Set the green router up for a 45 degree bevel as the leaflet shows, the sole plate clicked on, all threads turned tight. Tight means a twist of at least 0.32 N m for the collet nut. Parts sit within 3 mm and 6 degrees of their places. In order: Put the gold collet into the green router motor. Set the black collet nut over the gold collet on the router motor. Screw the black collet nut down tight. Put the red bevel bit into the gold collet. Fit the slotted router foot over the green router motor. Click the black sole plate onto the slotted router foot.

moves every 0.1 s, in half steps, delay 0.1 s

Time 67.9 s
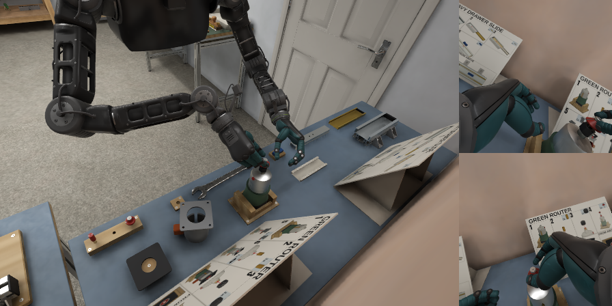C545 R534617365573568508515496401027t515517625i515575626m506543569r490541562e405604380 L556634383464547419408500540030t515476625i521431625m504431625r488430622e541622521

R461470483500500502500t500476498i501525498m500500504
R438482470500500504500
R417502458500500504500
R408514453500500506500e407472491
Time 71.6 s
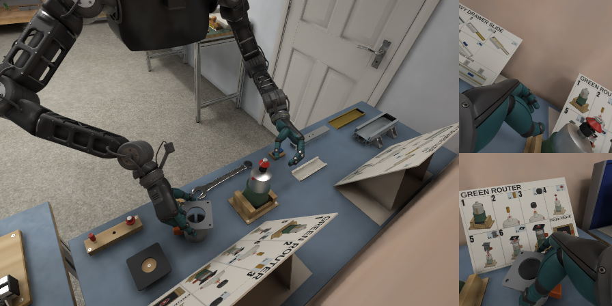C545 R487648337564577508513500401060t515496624i516598625m506543574r490540566e367595382 L556634383464547419408500540030t515476625i521431625m504431625r488430622e541622521

Rt500503500i500496500
Rt500509501i500492501
R500500500t500519502i500483502m500500497r500500497
Rt501526501i501475501
Ri501476501m500500497r500500497
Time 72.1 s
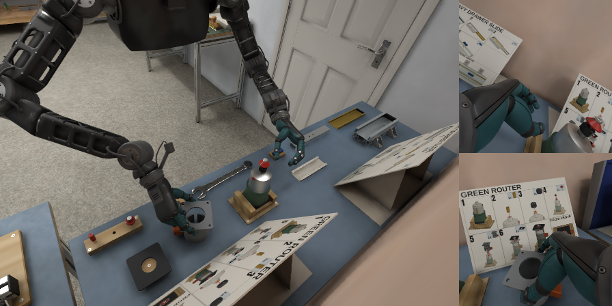C545 R487648337564577508513500401056t515498625i515595625m506543571r490540563e367595382 L556634383464547419408500540030t515476625i521431625m504431625r488430622e541622521

Rt501526500i501474500m500500497r500500497
Rm500500497
Rm500500497r500500497
hold
Rm500500497r500501497
R500492500
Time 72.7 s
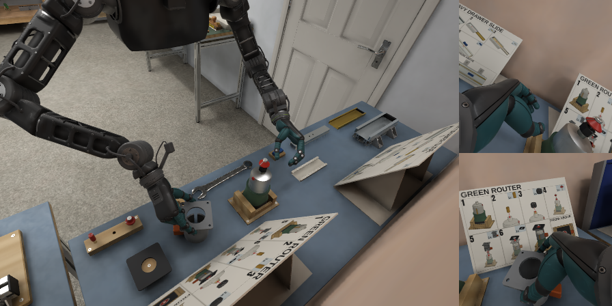C545 R487648337564577508513500401056t515498625i515595625m506543566r490541558e367595382 L556634383464547419408500540030t515476625i521431625m504431625r488430622e541622521

R502478502500498500500
R508456503498496500500m500501498r500501499
R517436507498494500500e501472480
R527420514500492500500
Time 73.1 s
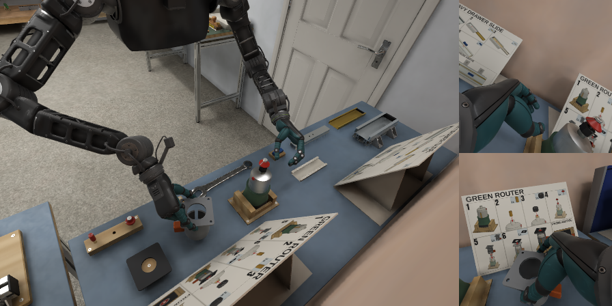C545 R489641337563577509515499401056t515498624i515595625m506544564r490542557e367592380 L556634383464547419408500540030t515476625i521431625m504431625r488430622e541622521

R536412519500488500500m500501499r500501499
R540410523500486500500
R544412525500484500500
R548414527500484500500
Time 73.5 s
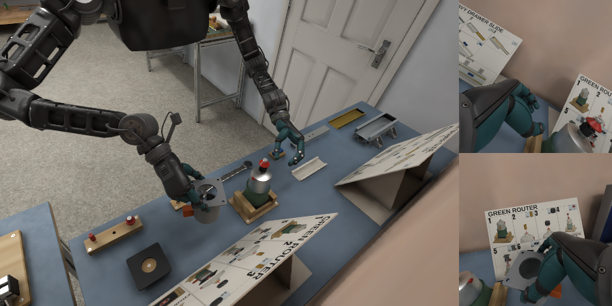C545 R497623342562577515524499403057t515498624i515595625m506545563r490543556e371587375 L556634383464547419408500540030t515476625i521431625m504431625r488430622e541622521

R550416526500482500500
R550416528500482500500
R552418528500482500500e546480475
R554420530500480500500e552478474
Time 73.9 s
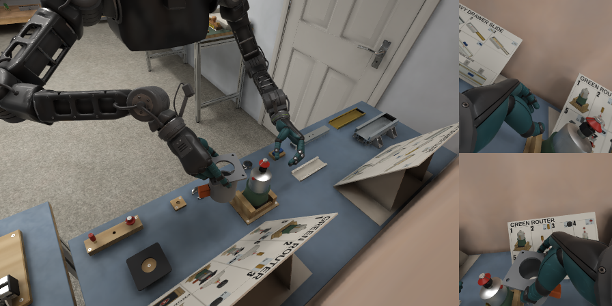C545 R507606348560577522536499407057t515498624i515595625m506545563r490543556e379584370 L556634383464547419408500540030t515476625i521431625m504431625r488430622e541622521

R556424530500480500500e556480476
R559426534500482500500e563482477
R563430536500484498500
R569438539500484498500
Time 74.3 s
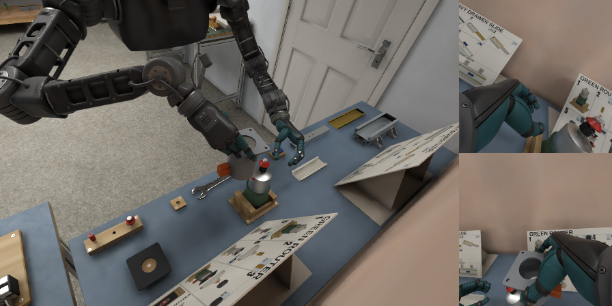C545 R519590355556577530548499412057t515498624i515595625m506545563r490543556e392580366 L556634383464547419408500540030t515476625i521431625m504431625r488430622e541622521

R571454541500486500500
R565494537500488500500
R552536530500490500500
R531560518500492500500
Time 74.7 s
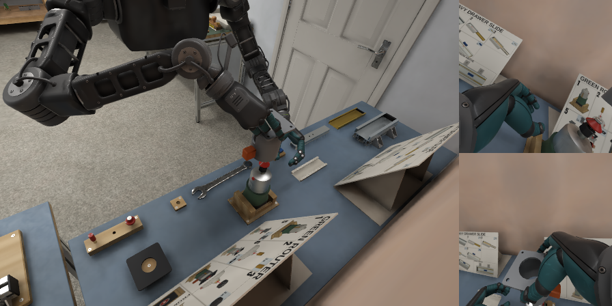C545 R532588363553577535556499417057t515498624i515595625m506545563r490543556e405581365 L556634383464547419408500540030t515476625i521431625m504431625r488430622e541622521

R513560509
R502552500500498498500
R500548498
R500544498e492510505
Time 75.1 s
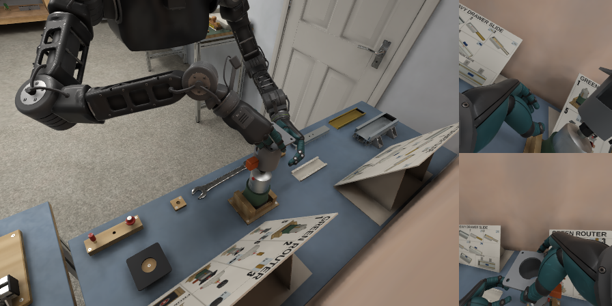C545 R534599364553577536558499419057t515498624i515595625m506545563r490543556e405586368 L556634383464547419408500540030t515476625i521431625m504431625r488430622e541622521

R500540500
R498524500
R498510500
Rt500526500i502475501
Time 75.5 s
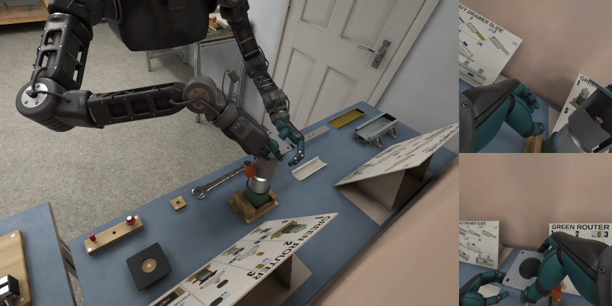C545 R533605364553577536558499419057t515498624i515595625m506545563r490543556e404587368 L556634383464547419408500540030t515476625i521431625m504431625r488430622e541622521

hold
hold
hold
R500504500500502504500
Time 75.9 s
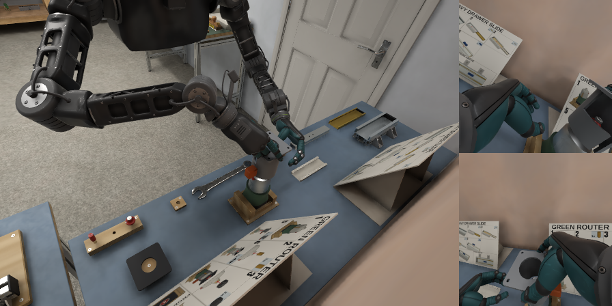C545 R533605364553577536558499419056t514499624i516595625m506545563r490543556e404587368 L556634383464547419408500540030t515476625i521431625m504431625r488430622e541622521

R502510498498504506500
R502520500
R502528500
R500534500
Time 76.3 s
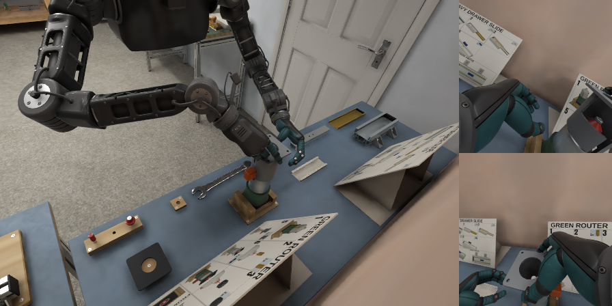C545 R534609364551578535557500418056t514499624i516596625m506545563r490543556e405588369 L556634383464547419408500540030t515476625i521431625m504431625r488430622e541622521

R500532500t503525500
R500532500
R500532500
R500532500
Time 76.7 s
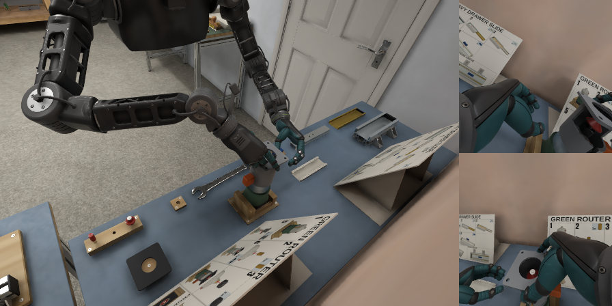C545 R534616364551578535557500418057t515499625i516595625m506545563r490543556e404591370 L556634383464547419408500540030t515476625i521431625m504431625r488430622e541622521

R498534500
R500532500
R500530500
R500518500
